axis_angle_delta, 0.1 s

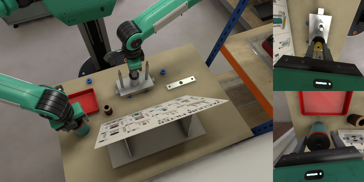R 620 -183 84, 0 0 -100, -18 98 0, 74. L 493 106 130, 1 0 -100, -100 8 -1, 26. Base. Camera 888 -3 745, -44 13 -89, 34 94 -3

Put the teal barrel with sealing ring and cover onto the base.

right position: 0.0 0.0 0.0
left position: 0.0 0.1 -0.2; gripper: 0.0
base: 0.0 0.0 0.0
